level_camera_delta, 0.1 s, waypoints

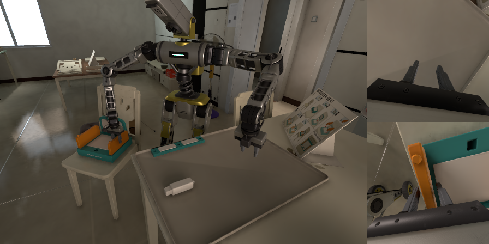R -471 755 1152, 0 100 0, -96 0 29, 43. L 290 472 655, 22 94 26, 76 0 -65, 45. Base. Camera 1335, 1 46 89, 100 -2 0

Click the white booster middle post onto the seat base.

R500460500501501501500 L494500498500500501500 B500500500
